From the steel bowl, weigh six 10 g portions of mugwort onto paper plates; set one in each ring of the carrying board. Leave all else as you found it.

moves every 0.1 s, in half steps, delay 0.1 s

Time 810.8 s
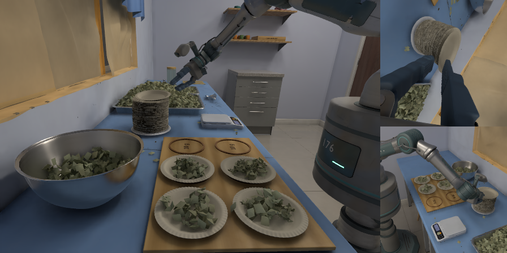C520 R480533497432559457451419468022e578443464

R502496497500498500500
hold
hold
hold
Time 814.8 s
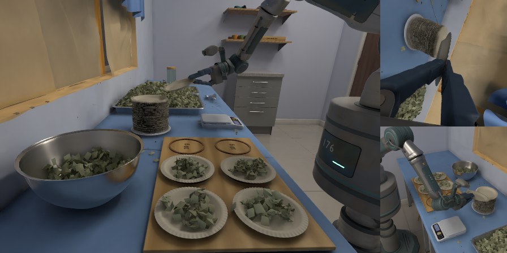C520 R501527499410528468473404490002e592436469

R602546516499522502500
R601548511499522502500
R601550507500524502500
R601550505500524502500
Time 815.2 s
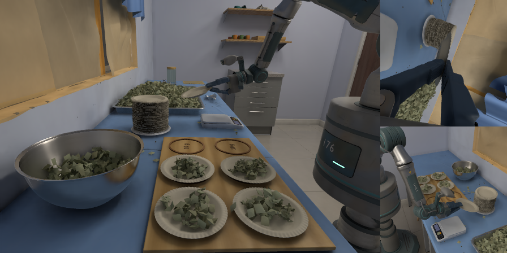C520 R522536503405526483474403496001e601435474

R601548501500524502500
R601548498500524502500
R601550494500524502500
R594548492500522502500
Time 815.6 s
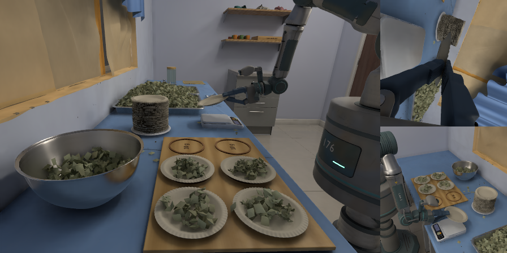C520 R542547504403525499475403500001e611439480

R562530492500514500500
hold
hold
R498498498500500500500
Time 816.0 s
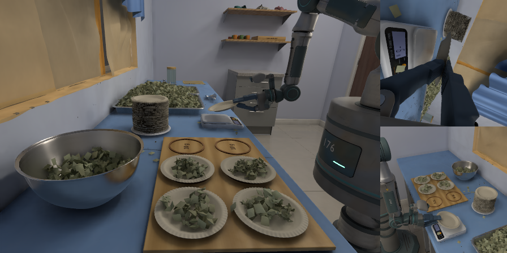C520 R552552503403524508476403502001e619443484

hold
hold
R484516499500500502500
R470536501500500504500
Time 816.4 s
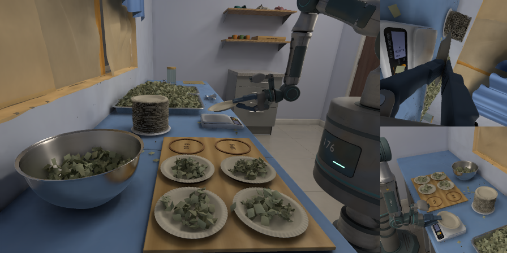C520 R551552503403524508476403502001e619443484

R470544501
R488534499500500500510
R502522498499500488500
R508518497498502476520
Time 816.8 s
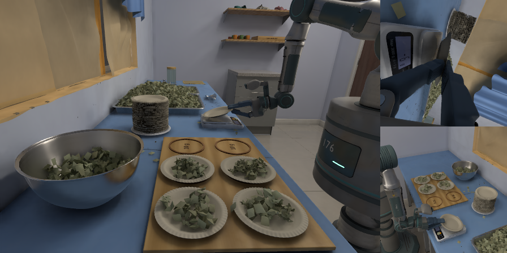C520 R547561503403523507477403502003e614452486

R506518497497502468500
R504520498497500468500
R502512500500500478500
R504504498
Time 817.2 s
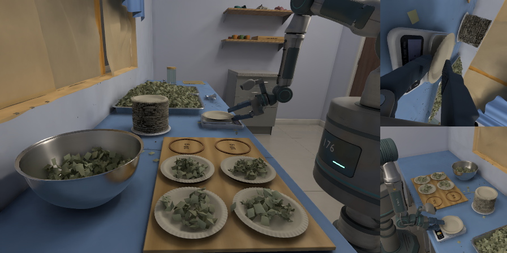C520 R547565503410542507458409504026e612445483

R518498496500500498500
R532498495
R542496496
R540496494
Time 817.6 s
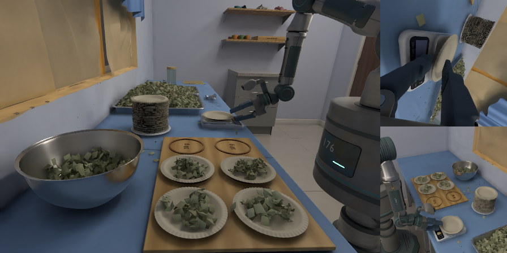C520 R551565503410544507456410504026e614444483

R526496496
hold
hold
hold
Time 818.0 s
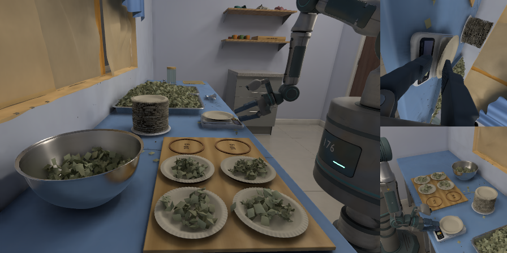C520 R555565503410544507456410504026e618443484

hold
R493494491499508490506
R486490483498518478512
R481486476497524472500
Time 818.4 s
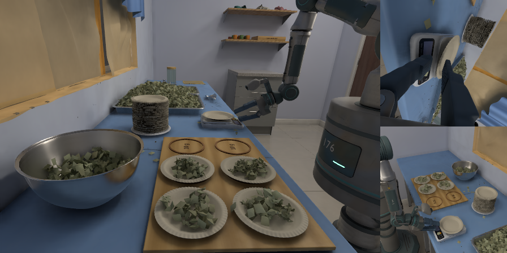C520 R554565502413547510453412506026e617442483

R482486476494524473514
R483486477493524473500
R484486477492524473506
R487486475492524473500
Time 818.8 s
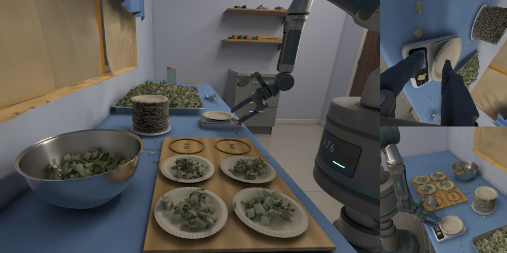C520 R550563498426564521439423518047e606430472

R486486475491524473506
R487486475490524474500
R487486473487524475505
R487484473486524476500
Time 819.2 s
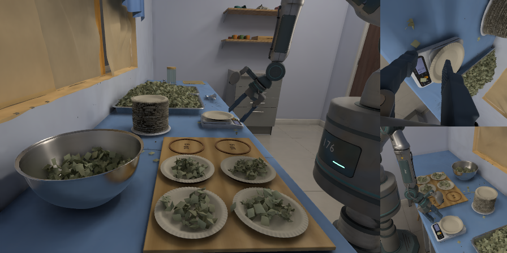C520 R547561493443577528431437534059e598419459

R488484472487524475506
R488484472486524476500
R488486470486522478506
R487484470484522480500
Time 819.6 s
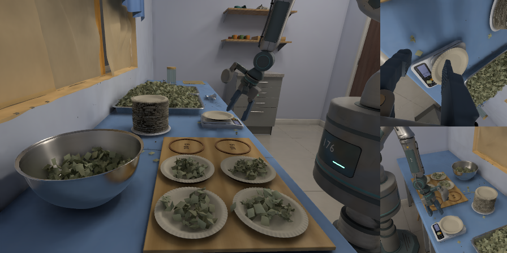C520 R545558488461588527428453551070e592413448

R488486471483522480500
R493488482489516486500
hold
hold
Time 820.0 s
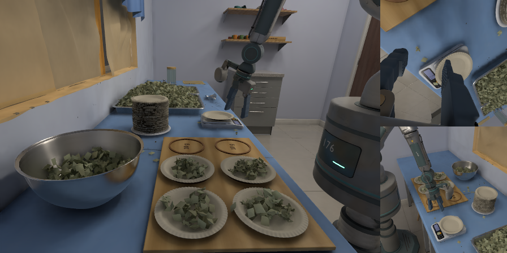C520 R542556483475594523431466564072e589410441

hold
hold
R476486495500498500500
R449474490499496499500
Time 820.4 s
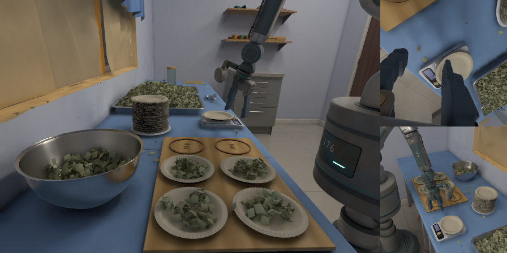C520 R543556483475594523431466564072e589410441

R430466486497494497503
R421462483494492497500
R409458480494492497505
R400454474496492495500
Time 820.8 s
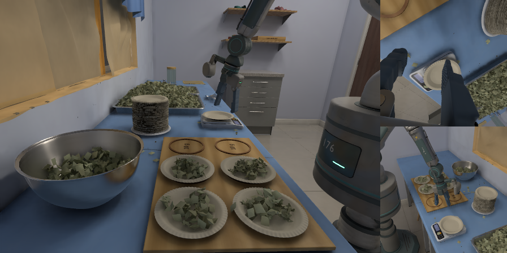C520 R528550481477595520428469562077e586410437

R399454468495492494500
R401454466496492495500
R403454463496494495503
R405454458496494495500
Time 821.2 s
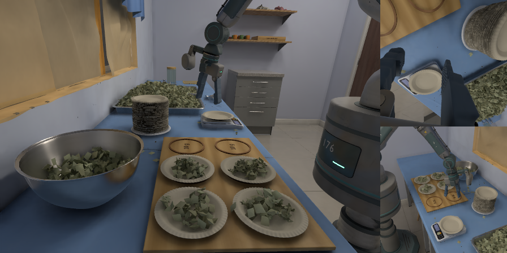C520 R508541475480597516423474559080e580411431

R406456454495492496500
R408456452496492498500
R408456449496494498504
R409460442497494495500
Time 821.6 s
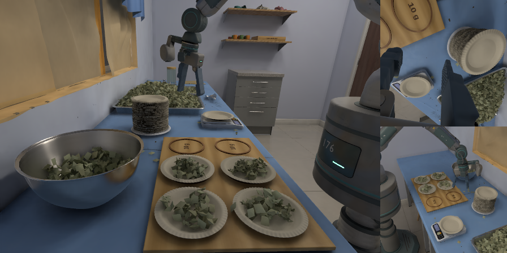C520 R489533466483598512420479556084e572415426

R410470438497492495500
R413494436497492495500
R417520437496494498500
R429552441496494498500
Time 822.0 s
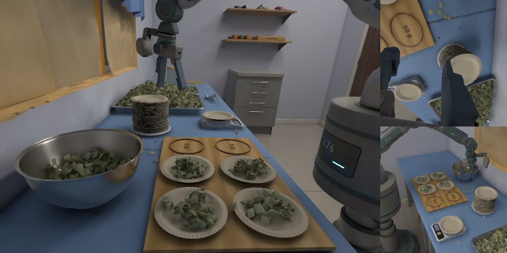C520 R470529453487599509416484553084e563423421

R441574448497496499503
R450588453499496498500
R454592455499496498500
R456592454499496498500
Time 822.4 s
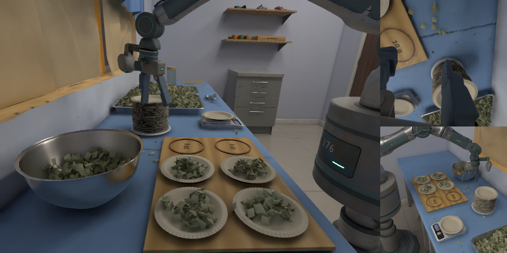C520 R458544443489599507415487550087e551439418

R458592453497496499500
R457592451497496499500
R459588452497496499500
R474560466
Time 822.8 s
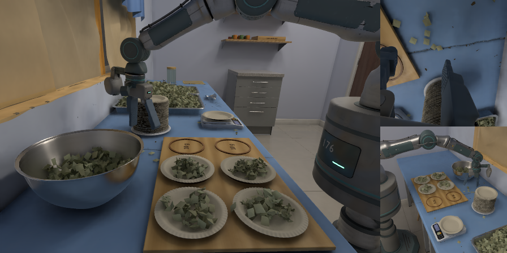C520 R449563434491599505413490548087e543460414

hold
R502496499
hold
hold
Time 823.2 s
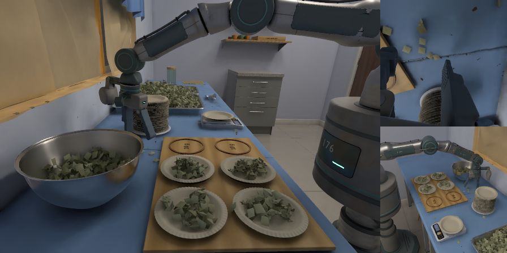C520 R447569431491599504413490548087e540470413

hold
R500516500
R501536502499500498500
R501554502
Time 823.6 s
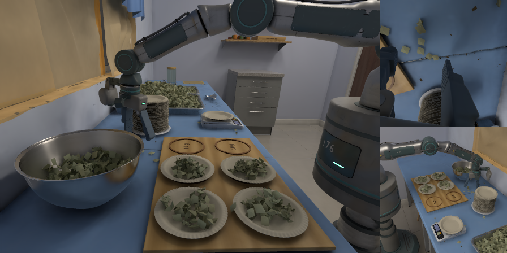C520 R446571431491599504413490548087e540471413

R499548503
R502536499500500500500
R503522498500498500500
R510510492500494500500
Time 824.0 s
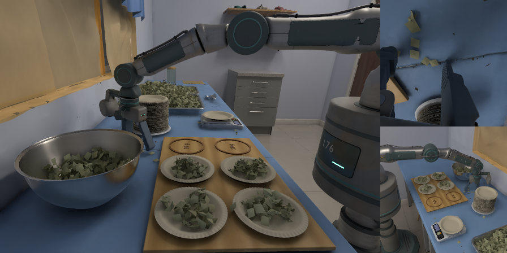C520 R445580432492600504413492548087e539484413

R517502489500490500497
R522498486500488500500
R525498483500486500493
R523498482500484500500
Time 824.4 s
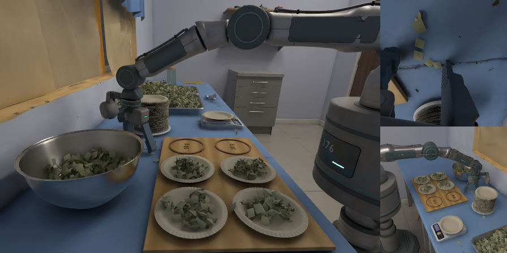C520 R448581430492600503409491542081e539480413

R520498480499480498496
R516498482498476496500
R515498482499476498500
R511498488499484498500
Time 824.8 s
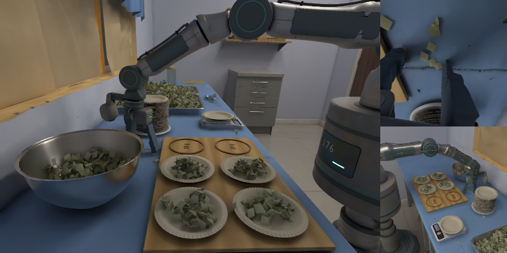C520 R451581427493600502404493528076e540474412

hold
hold
hold
hold
hold
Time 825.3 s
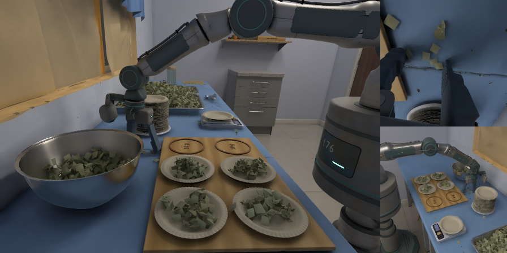C520 R452581426493600502403493523076e540473411

hold
hold
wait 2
R503498497503500512500
R505498497505500519482
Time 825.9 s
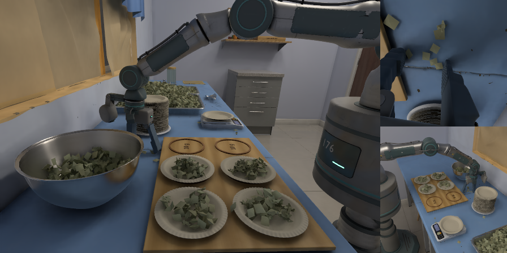C520 R452581426493600502403493523076e540473411

R509498496503504512500
R515498494500508498466
R513500493499508494500
R509502494499506496474
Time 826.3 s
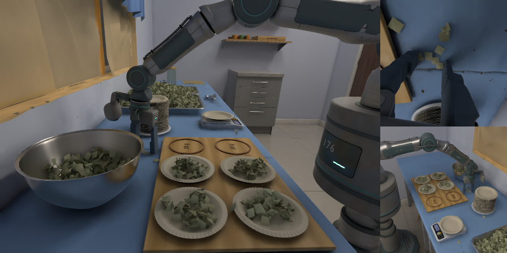C520 R454581425488599503404488526043e541466411

R512500492501506502500
R513498494502506508488
R517498493503504511500
R515498495504502513492
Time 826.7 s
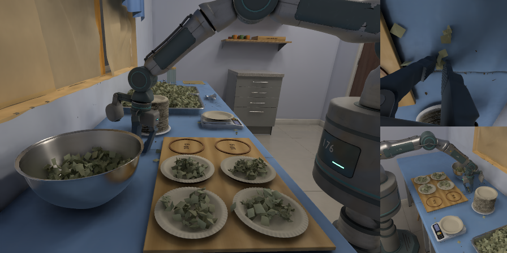C520 R455581424487599504405486529018e541463410

R513498496505500515500
R513498496505500517500
hold
hold
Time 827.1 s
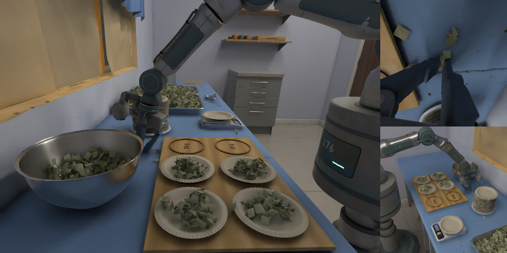C520 R458581424476597507408475529009e543455409

R502498499
R502496499
R502486499
R502476499
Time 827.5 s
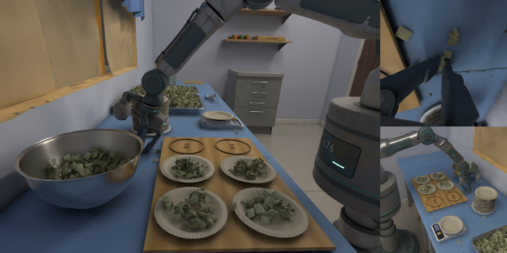C520 R458581424476597507408475529009e543454409

R502466499
R502466499
R502468499
R500470500
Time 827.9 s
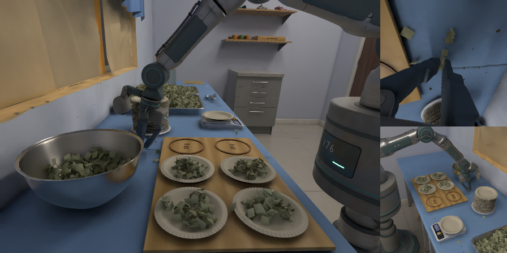C520 R458576424476597507408475529009e545450409

R502480499
R502490499
hold
hold
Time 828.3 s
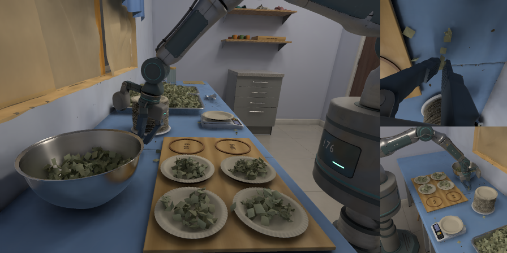C520 R458573424476597507408475529009e545448409

hold
hold
hold
hold
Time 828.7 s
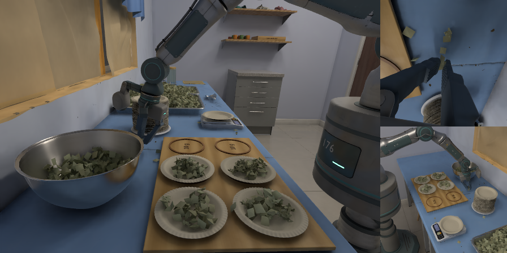C520 R458573424476597507408475529009e545448409

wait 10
R502486499501500502500
R502476499
R501458497501498502500
R503448497501498502500
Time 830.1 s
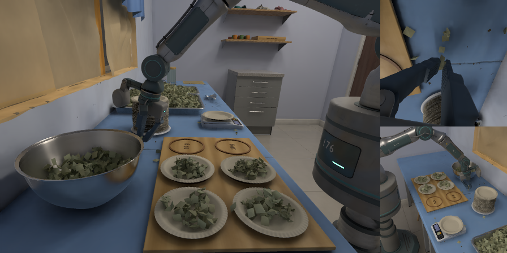C520 R458570424475596508408474529009e546446409

R501432497501496504500
R502422499501496504500
R499416498501496504500
R498416492501496504500
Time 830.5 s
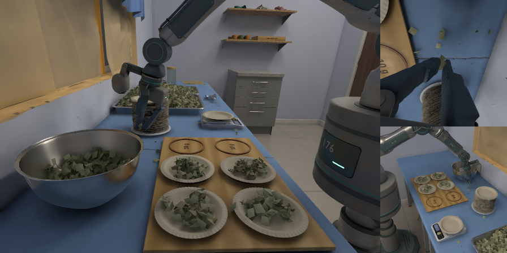C520 R458557424472596508408471526009e550438408

R493424477501492502500
R487434460501488502500
R479454443501486502500
R475472430501484504500
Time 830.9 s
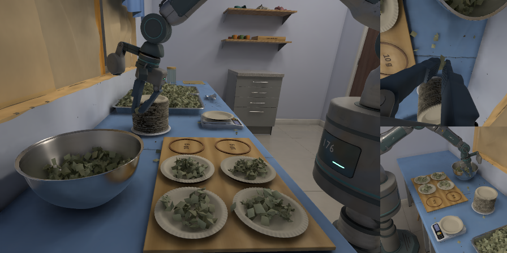C520 R456543419470595506407469520009e554430406

R476488423500484502500
R477492421500484502500
R480496420500486502500
R482494420500486502500
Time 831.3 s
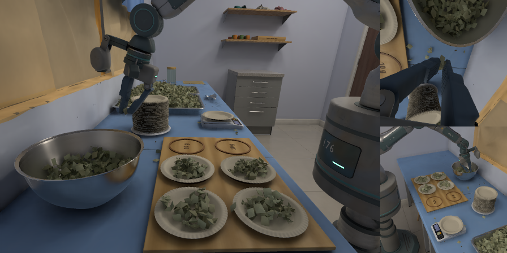C520 R451541404468595504406468510009e553430399

R484494419498486502500
R484494421498484502500
R486496421500484502500
R488498420500484502500
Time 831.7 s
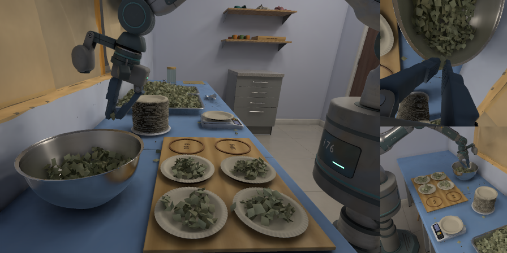C520 R447540388467594500406467500009e552432392

R488496420500486502500
R490494420498486502500
R492494417498484502500
R496496425498486502500
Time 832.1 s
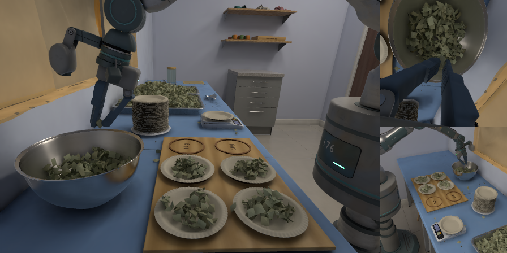C520 R444540371467594497406466491009e551435385

R499496450500490502500
hold
hold
hold
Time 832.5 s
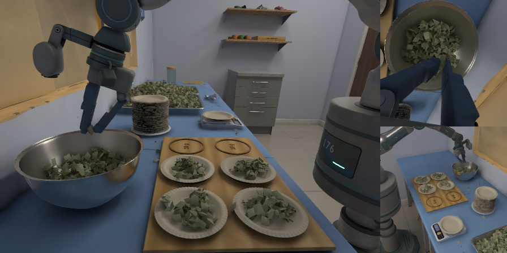C520 R444540363466594495407466485009e551437380

hold
hold
hold
R501498504
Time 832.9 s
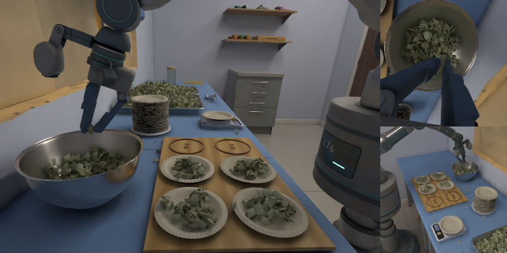C520 R444540363466594495407466485009e551437380

hold
hold
hold
hold
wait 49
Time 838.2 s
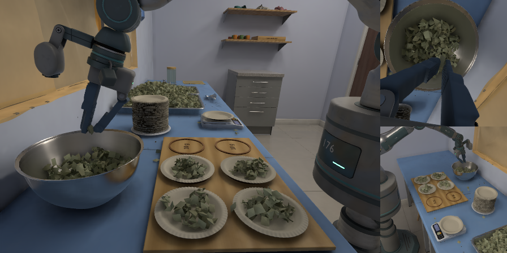C520 R444540363466594495407466485009e550437380

hold
hold
hold
hold
R502526500500500500503
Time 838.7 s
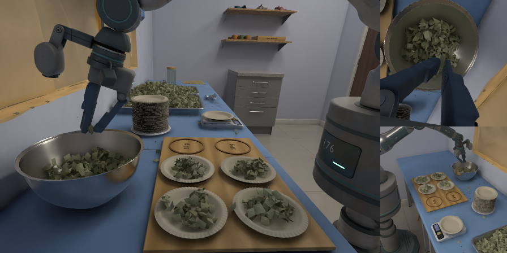C520 R444540363466594495407466485009e550437380

R500550500500498500517
R487550490499488506500
R471520481496476514527
R464502473495470517500
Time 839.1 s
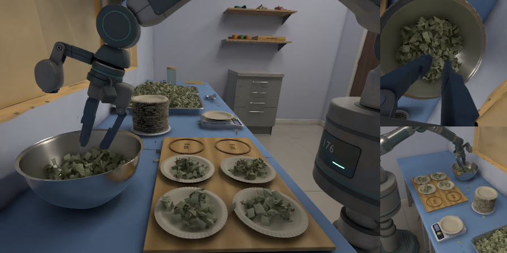C520 R442548362464593493409463481031e548441380

R461500473494468519515
R461502470493466519500
R461502472491466518517
R463500469490466518500
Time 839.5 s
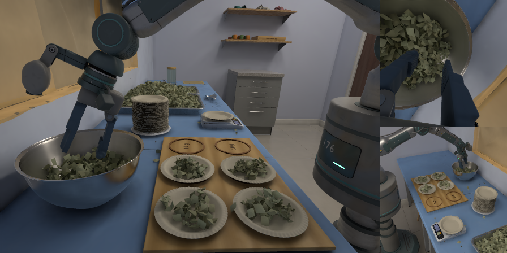C520 R434548356457588480420452463059e546446381

R464504469489466517514
R467520470488468516500
R470536473489470514500
R480554480491480509500
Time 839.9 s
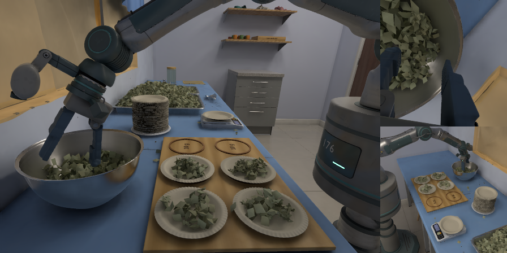C520 R426551350454581465436442450082e542455383

R492564491493490505500
R503570497
R504566501499500502483
R504546501
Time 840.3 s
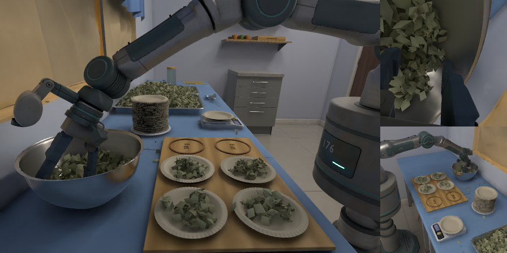C520 R424565348454579459441439448082e539469384

R506524502500500500466
R509510505
R512514508499500502482
R513518509
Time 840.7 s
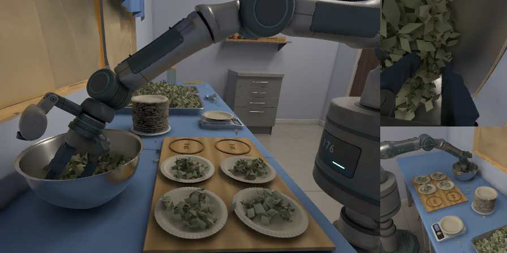C520 R425570349454579459441439448044e538474384

R516520512500500500480
R518520513
R516518512
R512512508
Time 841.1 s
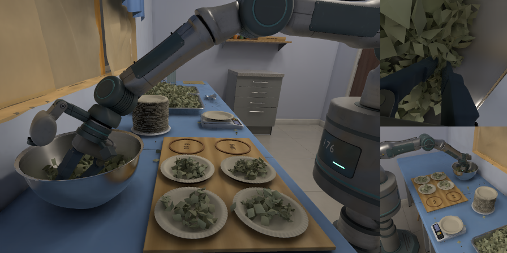C520 R427574351454579459441438448014e538474385

hold
hold
R503494500
R501470499
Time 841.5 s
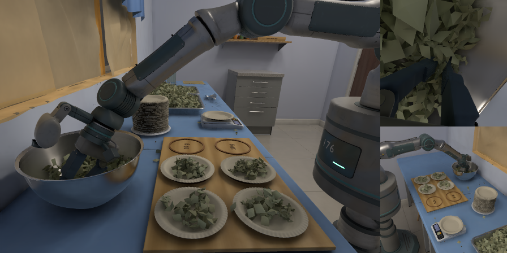C520 R428575352454579459441438448014e538474386

R501442499
R503422500
R506422502502502501500
R506438508507514501500
